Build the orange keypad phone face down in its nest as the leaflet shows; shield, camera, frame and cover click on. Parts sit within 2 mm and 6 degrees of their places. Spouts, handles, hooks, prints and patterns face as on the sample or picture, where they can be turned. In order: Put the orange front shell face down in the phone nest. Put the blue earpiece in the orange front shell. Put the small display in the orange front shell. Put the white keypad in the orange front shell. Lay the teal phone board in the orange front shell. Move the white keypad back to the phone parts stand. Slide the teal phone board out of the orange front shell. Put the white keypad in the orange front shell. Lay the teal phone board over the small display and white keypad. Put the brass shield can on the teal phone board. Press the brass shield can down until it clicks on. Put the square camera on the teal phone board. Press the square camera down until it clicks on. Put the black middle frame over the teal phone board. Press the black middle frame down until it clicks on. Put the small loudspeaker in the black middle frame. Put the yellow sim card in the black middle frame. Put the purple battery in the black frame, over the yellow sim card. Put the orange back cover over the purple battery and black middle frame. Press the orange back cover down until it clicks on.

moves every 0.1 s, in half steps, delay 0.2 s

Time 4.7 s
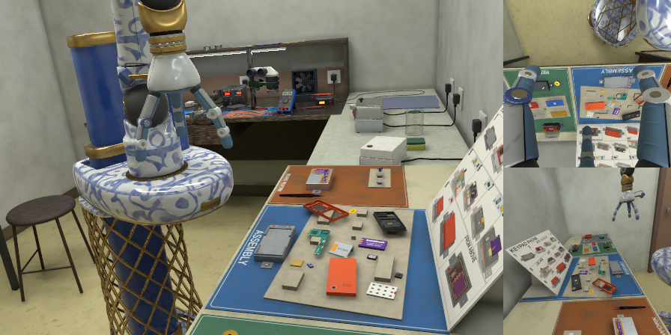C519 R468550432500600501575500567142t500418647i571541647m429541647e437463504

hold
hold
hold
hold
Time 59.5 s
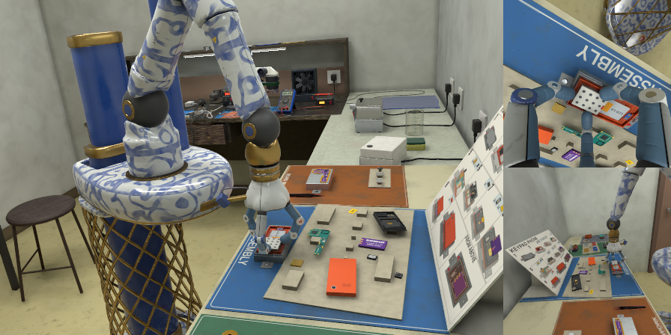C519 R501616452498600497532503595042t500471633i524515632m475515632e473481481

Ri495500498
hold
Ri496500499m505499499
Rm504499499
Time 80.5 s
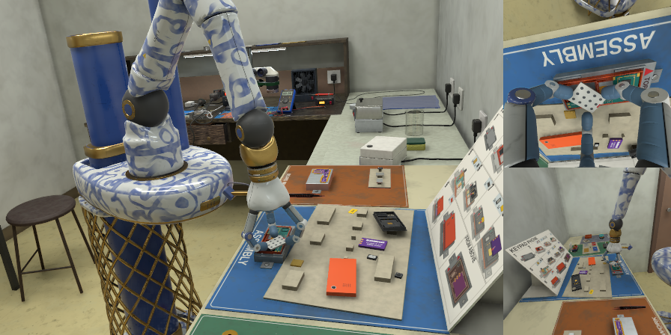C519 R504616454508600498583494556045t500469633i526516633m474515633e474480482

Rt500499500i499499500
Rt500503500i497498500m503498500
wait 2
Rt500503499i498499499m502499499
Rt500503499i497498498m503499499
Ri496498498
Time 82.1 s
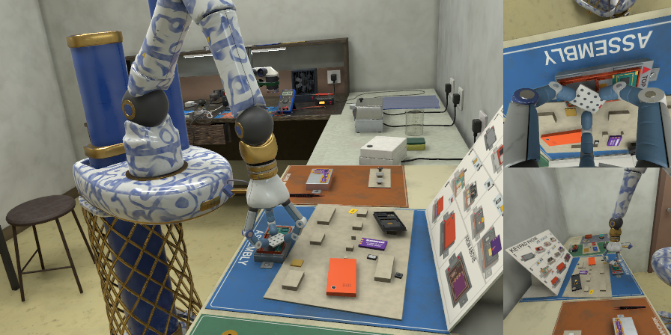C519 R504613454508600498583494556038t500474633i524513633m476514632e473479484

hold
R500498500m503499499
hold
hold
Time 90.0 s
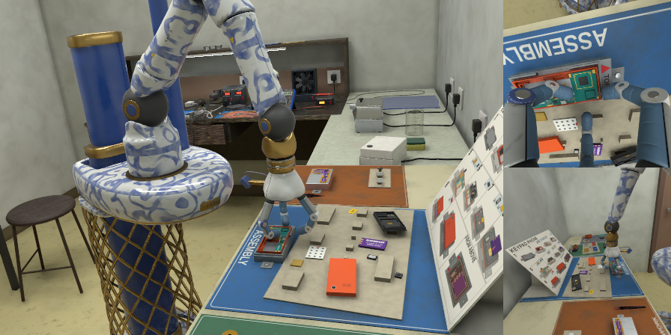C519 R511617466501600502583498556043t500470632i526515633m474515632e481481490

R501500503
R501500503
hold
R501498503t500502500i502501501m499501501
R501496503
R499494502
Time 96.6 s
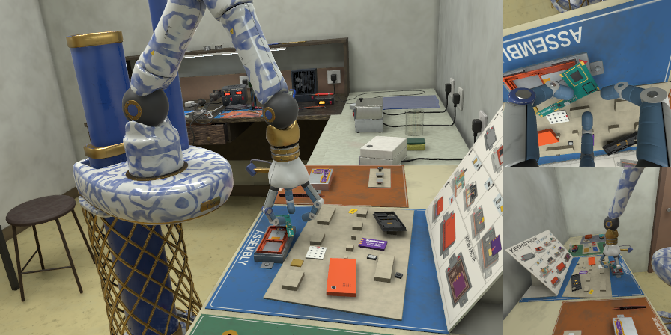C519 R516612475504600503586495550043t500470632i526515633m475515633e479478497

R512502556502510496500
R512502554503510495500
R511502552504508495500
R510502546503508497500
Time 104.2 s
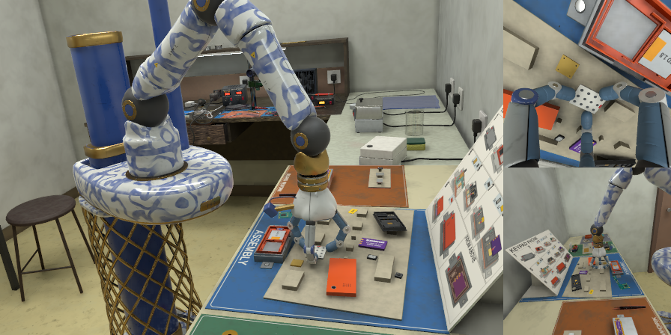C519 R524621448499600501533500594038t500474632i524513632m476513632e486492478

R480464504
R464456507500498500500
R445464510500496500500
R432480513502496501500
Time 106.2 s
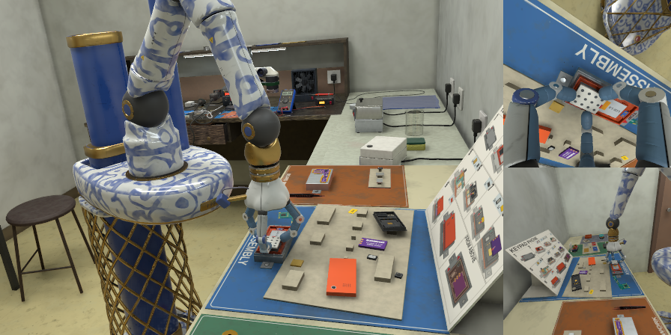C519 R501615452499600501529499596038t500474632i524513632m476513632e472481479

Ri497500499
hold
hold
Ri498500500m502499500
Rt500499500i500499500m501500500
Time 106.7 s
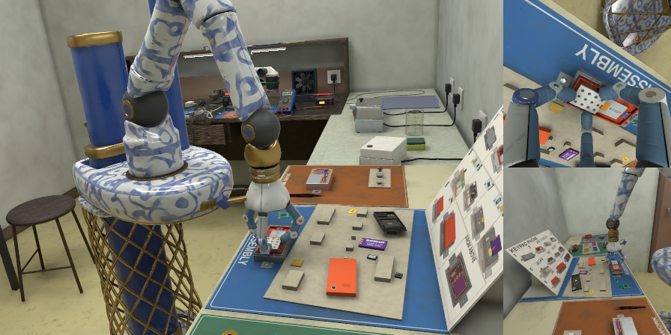C519 R501616452499600501529499596038t500474632i524513632m476513633e473481479

Ri501500500m499500500
Rt500498500i502501500m498501500
Rt500497500i503502500m497502500
Rt500496501
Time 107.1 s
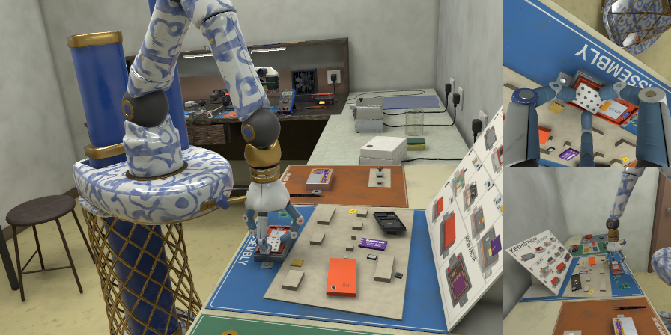C519 R501616452499600501529499596039t500473632i525513633m475513633e472481479

Rt500496501i502502500
Rm499501500
Ri500501500
hold
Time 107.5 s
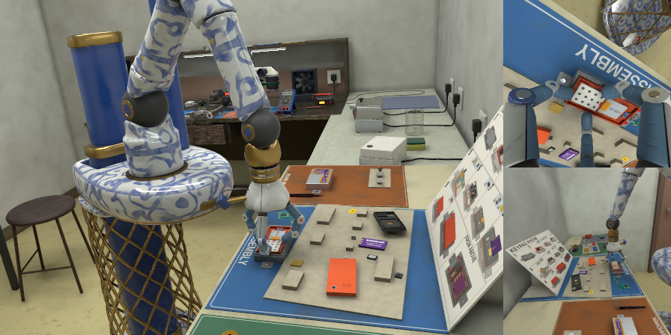C519 R501616452499600501529499596047t500469633i528516633m473515633e472481479

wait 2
R501492503i498499499m502499499
R503484508t500503499i495497498m505497498
R506484525498506499500t500501500i498499499m502499499
R510490544498512499500t500502499i497498499m504498499
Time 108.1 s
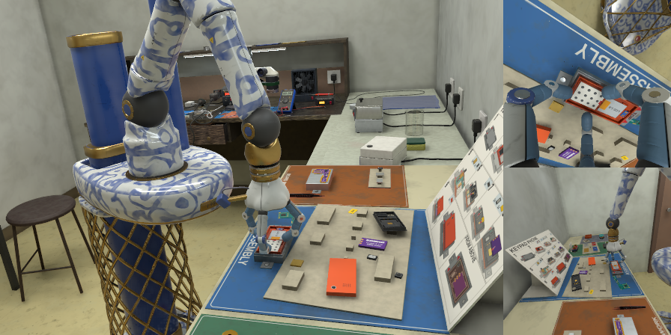C519 R502613453499600501530499595042t500470632i525514632m475514632e472480480

R516496565500516500500t500499500i502501501m498502501
R520498580503520499500e518490552
R523498588501524498500e520492558
R523500590500524500500
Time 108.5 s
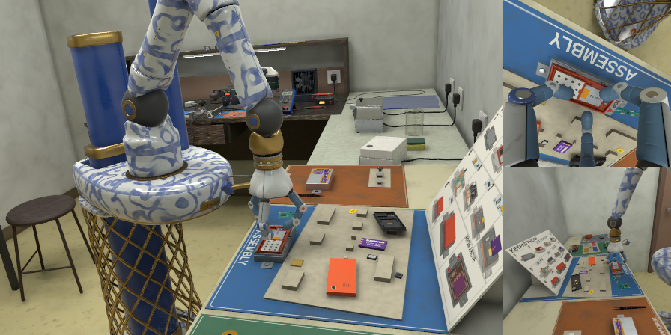C519 R505613466499600501540500592043t500470632i525514632m475515632e474477489

R523504590502522501500m499500500
R523510590502522501500
R521514584500522500500
R519516575501520498500
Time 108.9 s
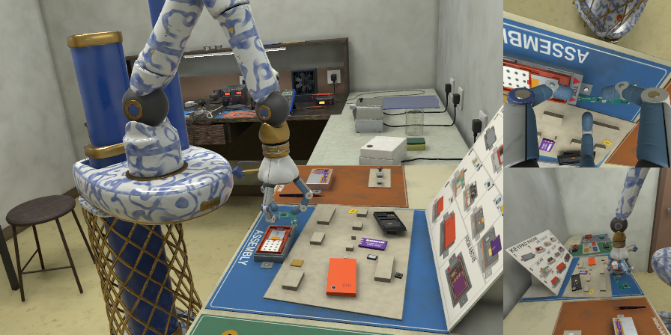C519 R510614486499600500556500583045t500469632i526515632m474515632e479477502

R515514553501514498500
R507510532502508501500
R504504515
hold
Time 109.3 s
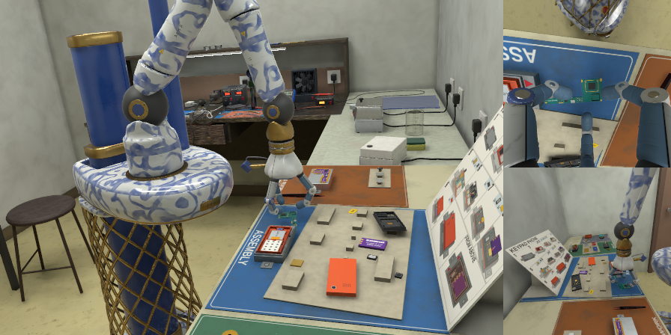C519 R513617498499600500565501576045t500469632i526515632m473515632e483479509

R500500500
hold
hold
R500504500
R501510498
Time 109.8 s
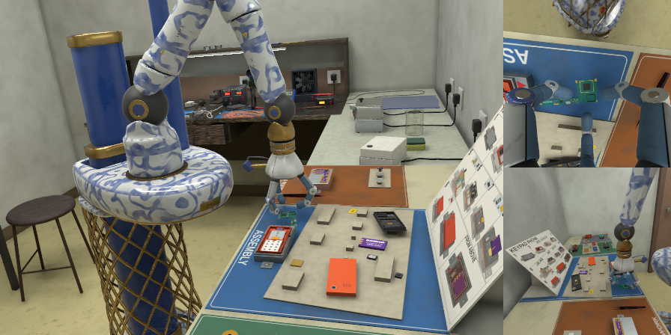C519 R513617499499600501565500576045t500469632i526515632m473515632e483479509

R501514498
R500514500
R500514500
R498512499
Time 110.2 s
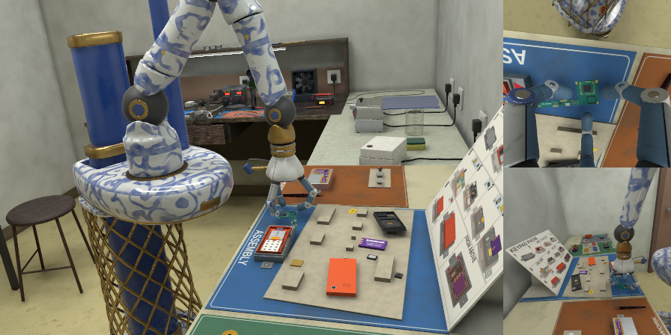C519 R513619498499600501565500576045t500469632i526515632m473515632e485480508

R498508499
R500504500
R500502500
hold
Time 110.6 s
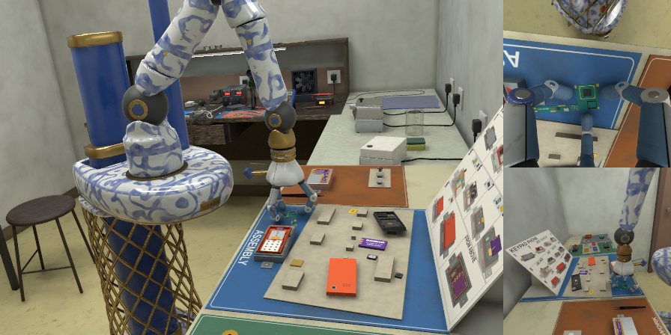C519 R513622498499600501565500576045t500469632i526515632m473515632e487482507

hold
R500500500
Rt500501500i498499500m502499500
Rt500503500i496498500m504498500
hold
Rt500505500i496498500m504498500
Rt500505500i496498500m504498500
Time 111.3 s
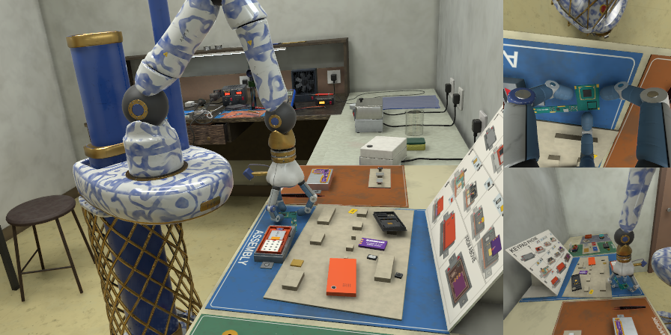C519 R513622498499600501565500576039t500472632i523514632m476514632e487482507

Rt500500501i500499500m500500501
Rt500502498i497498498m503498498
Rt500501498
Rt500503498i496498498
Rt500503499m502499499
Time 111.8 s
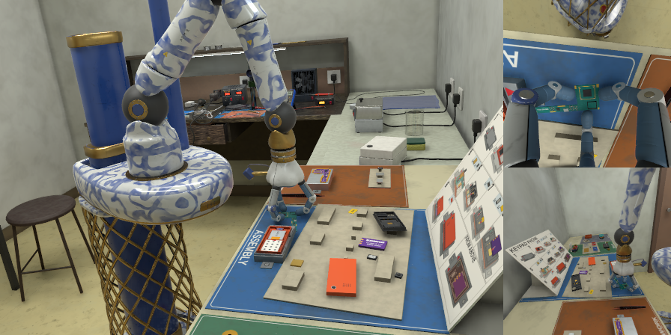C519 R513622498499600501565500576036t500473632i522513632m479512632e487482507

Rm501499500
Rm501499500
hold
Rt500502500i498498500m501499500
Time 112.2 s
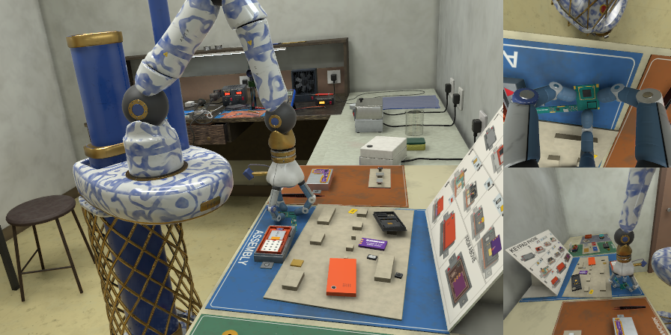C519 R513622498499600501565500576032t500474632i521513632m480511631e487482507

hold
R501500503
R500498504
R499496506t500502499i497497499m502499500
R501494507
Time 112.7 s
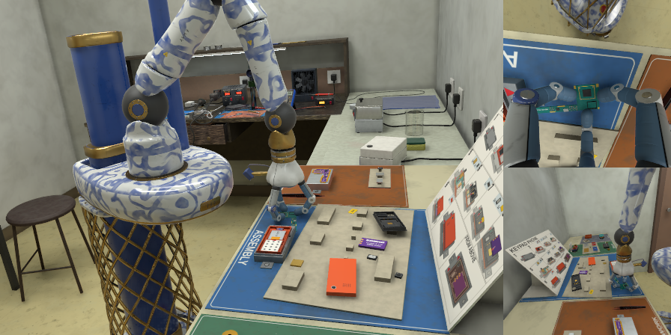C519 R513622499499600501565500576032t500475632i520513632m480511631e487482508

R501490507
R500484504
R499480502
R499476502
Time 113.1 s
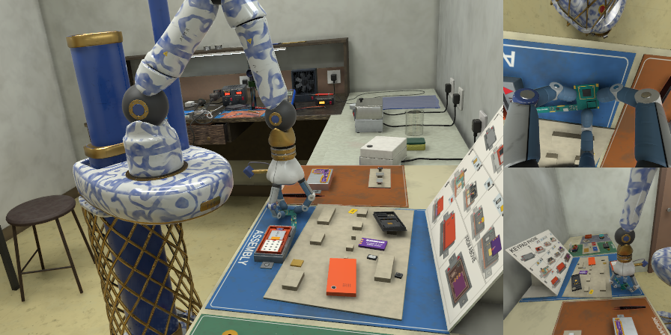C519 R514620500499600501565500576032t500475633i520512633m480511632e485480509

R499478502
R500482500
hold
hold
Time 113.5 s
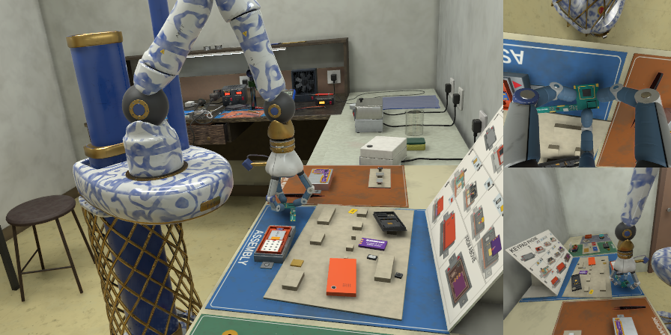C519 R513615501499600500565500576031t500475633i520512633m480511632e482477511

hold
R499490497
R498480490500502500500
R495476469501506498500
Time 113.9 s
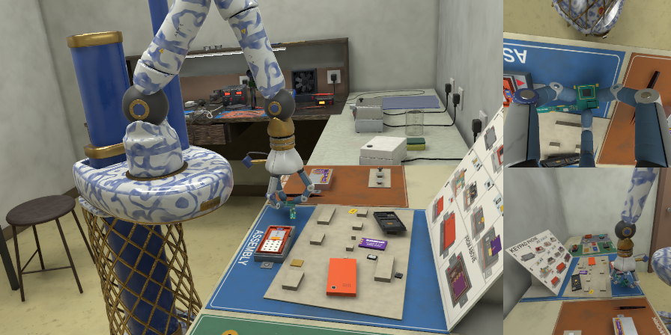C519 R513615500499600501565500576031t500475633i520512633m480511632e481477511

R488478446499510497500e478488481
R482488419499514497500e484494468
R479498402499516497500e490502449
R480506400500516496500e496508441
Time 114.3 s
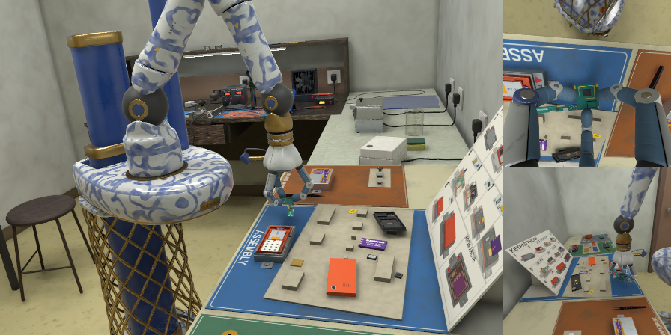C519 R512610492501600500569499572031t500475633i520512633m480511632e476474506

R480512409500516496500
R485514432499512497500
R491510458500508500500
R497506483
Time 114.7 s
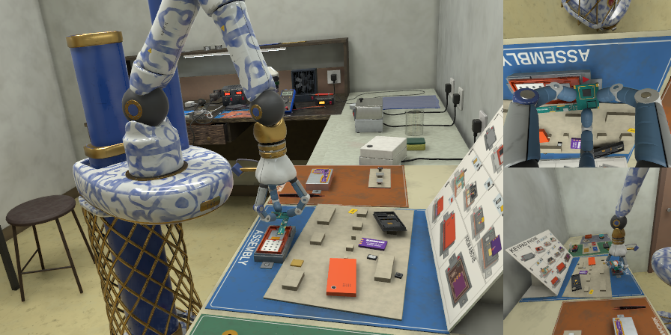C519 R507612470504600501578496563031t500475633i520512633m480511632e476476494

R500502496
hold
hold
R499504502
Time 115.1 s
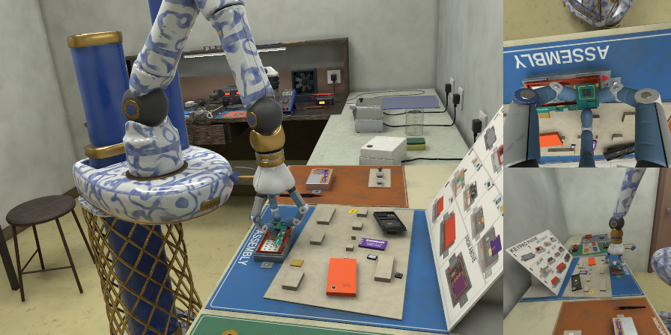C519 R507613468504600501579497562031t500475633i520512633m480511632e476477492

R500508500
R500510500
R500510500
R500508500
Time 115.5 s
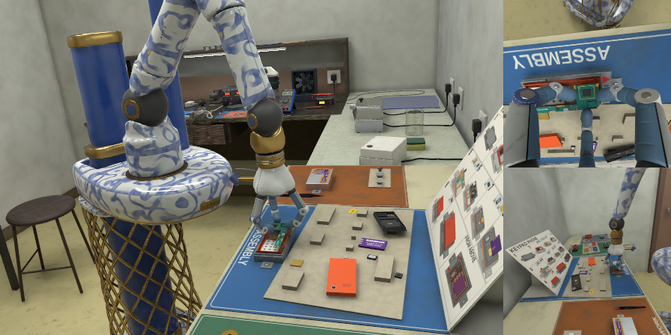C519 R507615468503600501579497562031t500475633i520512633m480511632e477478491

R500506500
hold
hold
hold
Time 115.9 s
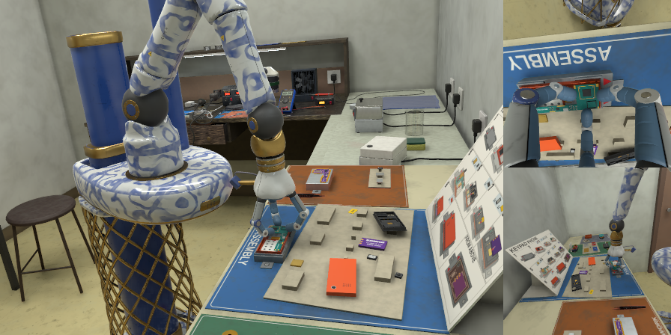C519 R507616468504600501579497562031t500475633i520512633m480511632e478479491

Ri498498498
Rt500499500i501500499m498501500
Rt500497500i505502499m495503500
Rt500495500i506503500m494504500
hold
Rt500498500
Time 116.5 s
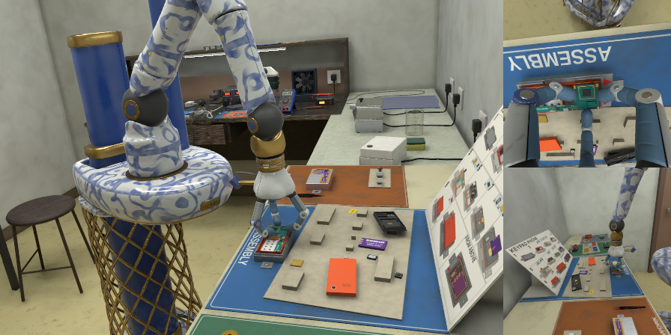C519 R507616468504600501579497562036t500473633i522513632m478512632e478479491

hold
hold
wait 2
R501490498500502500500t500503500i496498500m504498500
R502482492500504500500t500508500
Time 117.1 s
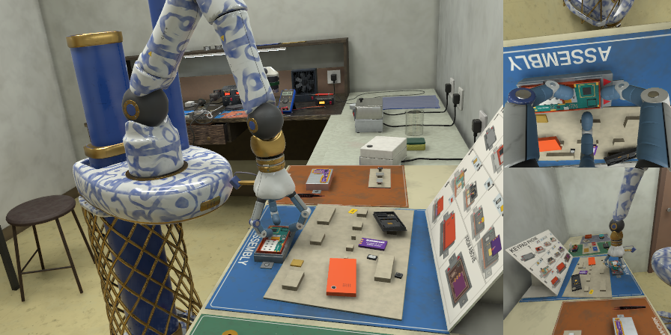C519 R507616468503600501579497562044t500470633i526515632m474515632e478479491

R505486474500514500500t500506500i496498500
R511492452501526503500t500504500i496497500m504498500
R517496431501538503500t500500499i498498499m502499499
R521500417501544503500t500505497i491495495m509495495
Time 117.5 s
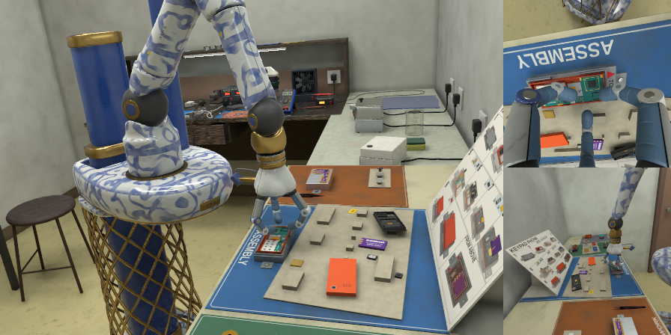C519 R508613462503600501585497553033t500476633i522513632m478513632e478479490

R520506413500546504500t500499500i499500500m500499500
R517512420498542504500t500504498i493496497m507496497
R513514442499532502500t500499502i502501503m497501503
R508510464500520500500t500502499i497498499m503498499e519524491
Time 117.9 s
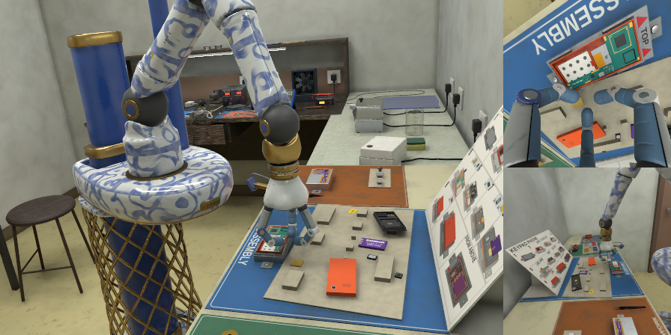C519 R512614444500600501598500522025t500478631i517510631m483510630e484486484

R503506484498508499500t500499502i504502503m497502503e511512501
Rt500499501e502502501
Ri503502502m497502502
R500498500500500500500
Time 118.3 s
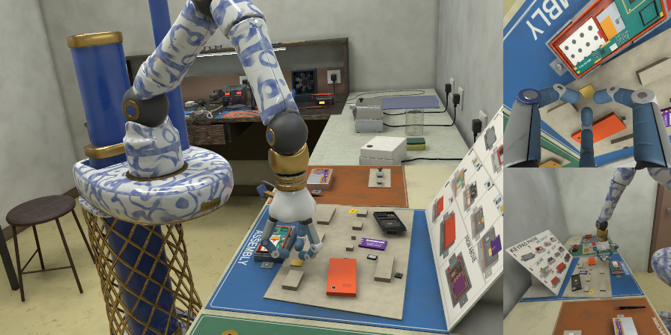C519 R513616439500600500599500513026t500478632i518511633m482510632e486489483

hold
hold
R500504500
R500510500
R500514500
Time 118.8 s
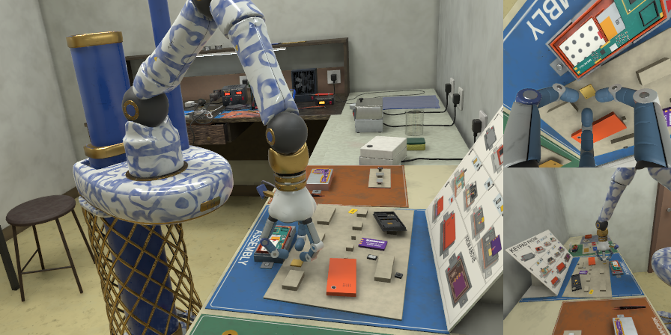C519 R513616439499600501599501513028t500478632i519511633m481511633e486489483

R500516500
R500514500
R500512500
R500508500
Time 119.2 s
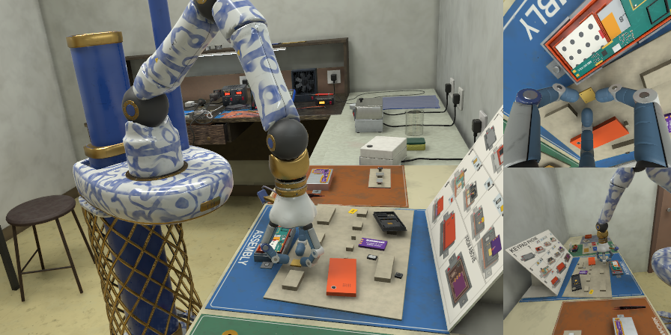C519 R513619439499600501599501513028t500478632i519511633m481511633e487491481

R500506500
hold
hold
hold
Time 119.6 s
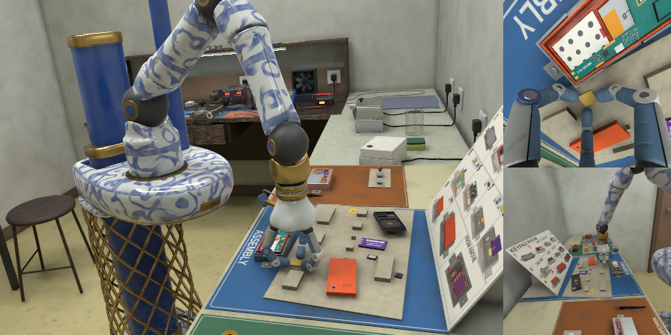C519 R513621439499600501599500513028t500478632i519511633m481511633e488492481

Rt500506500i496497500m504497500
hold
Ri495497500m505497500
Rt500500499i499499499m501500499
Rt500502498i496498497m504498497
Rt500503497i495497496m505497496
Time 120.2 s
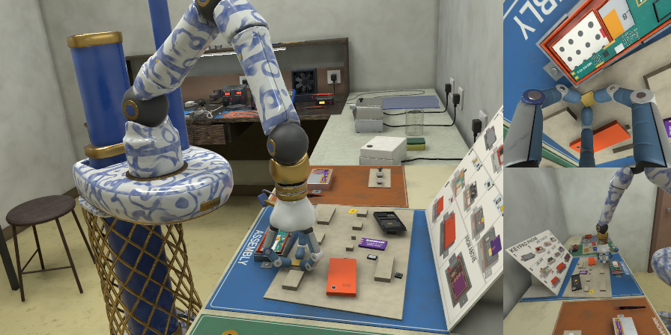C519 R513621439500600501599500513022t500482633i516509634m483510634e488492481

R499496502t500503498i497498498m504497498
R498486504t500502498i498499499m503498498
R495472515500498500500
R488456536500496500500
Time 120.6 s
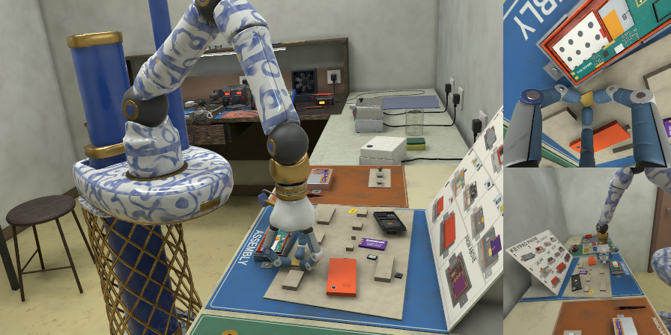C519 R513620440499600501599500513021t500481633i516509632m484510633e487491482

R479454561500494500500
R472464580500492500500
R470482590502492501500t500503499m503497498
R471500588502492501500i497498498
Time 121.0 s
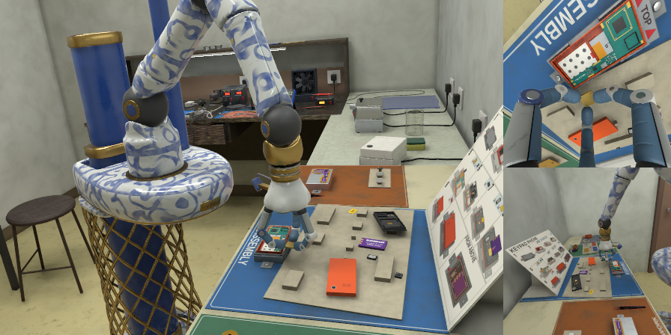C519 R510612449500600500599500517021t500481632i516509632m484510633e481481491

R476510571502492501500m504496497
R485514548m503497497
R492510527499498502500i498499499m502497498
R498504510
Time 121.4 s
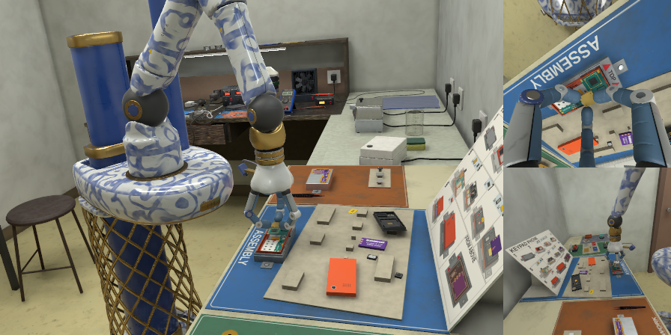C519 R504612466500600500597500522021t500481633i516509632m483509633e478477496

hold
hold
R498504499503498499500
R498510499
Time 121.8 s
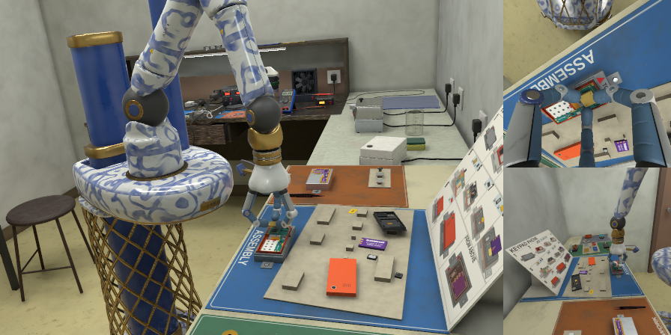C519 R504613469499600500597501523021t500481633i516509632m483509632e478477497

R499512497
R501510498
R500506500
R500504500
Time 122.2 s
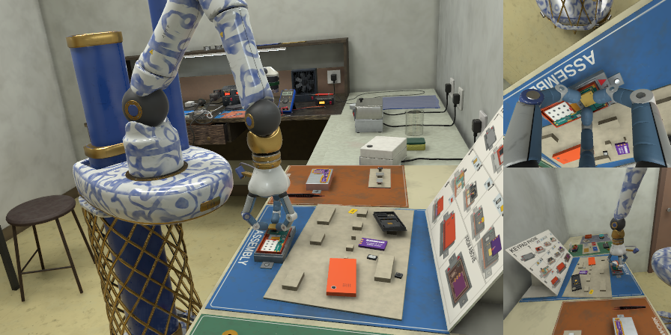C519 R503615468500600501597500524021t500481633i516509632m483509632e479479495

hold
hold
R500500500
hold
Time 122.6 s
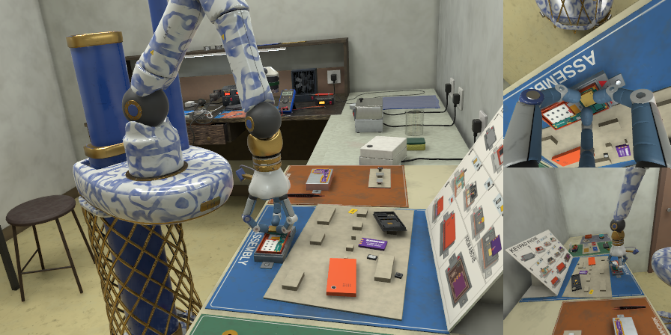C519 R503616468500600501597500524021t500481633i516509632m483509632e479479495

Ri499499500m502498499
Rt500501500m501499500
Rt500499500i501500500m499500500
Rt500498500i501501500m499501500
Rt500497500i502501500m498501500
Rt500497500i503502500m498502500
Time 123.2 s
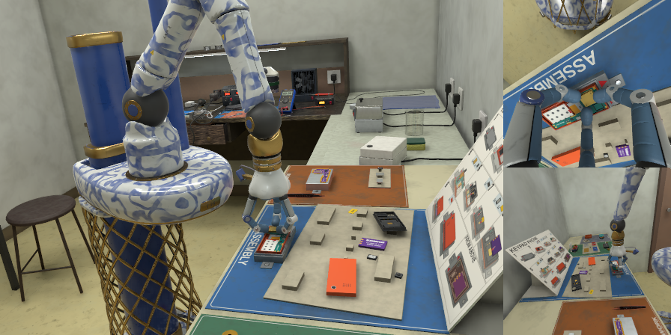C519 R503616468500600501597500524022t500481633i516509633m483509633e479479494

hold
hold
hold
R500496500
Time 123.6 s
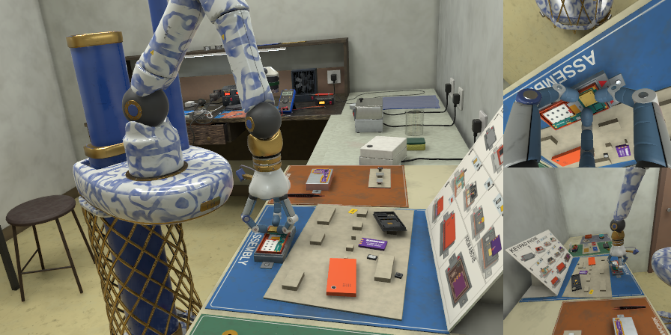C519 R503616468500600501597500524028t500478633i519511633m481511633e479479494

R500494500
R500494500
R500494500
hold
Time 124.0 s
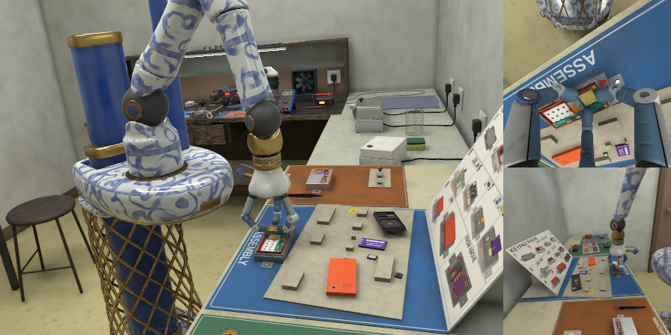C519 R504615468500600501597500524028t500478633i519511633m481511633e479478495

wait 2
Rt500506500i496498500m504497500
hold
Rt500506500i496498500m504497500
Rt500504500i495497500m505498500
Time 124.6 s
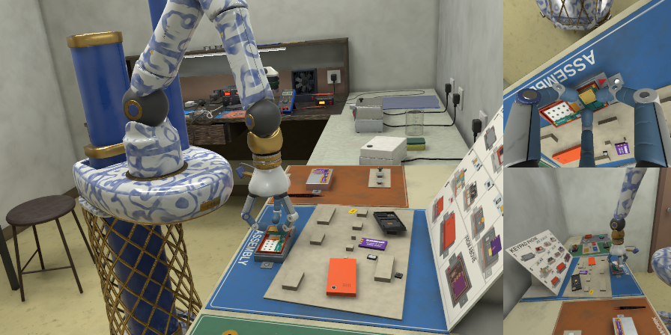C519 R503614468500600501597500524024t500480633i518510633m482510633e479478495

Rt500503500m505498500
Rt500504500i495497500m505498500
Rt500504500i495497500m504497500
Rt500501499i497498499m502498499
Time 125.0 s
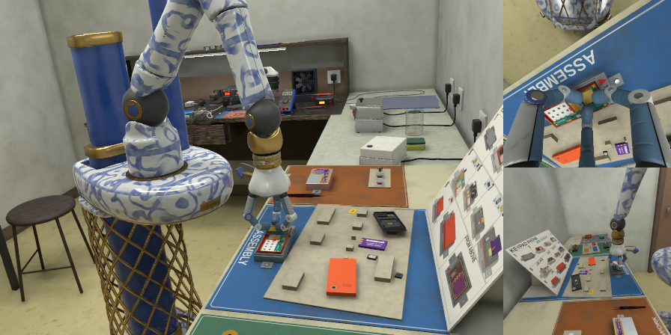C519 R503614468500600501597500524012t500486633i512507633m488507633e479478495

Rt500506496i491495494m509495494
Rt500502499i498499498m502499498
Rt500505498i494496496m506497496
Rt500499502i502502502m499501502
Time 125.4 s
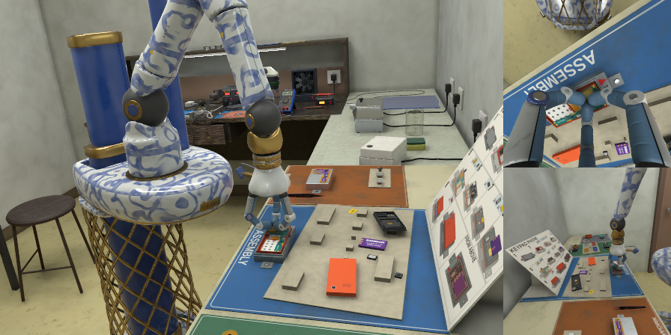C519 R503614468500600501597500524001t500490631i507504631m493504631e479478495

R501498503
hold
hold
hold
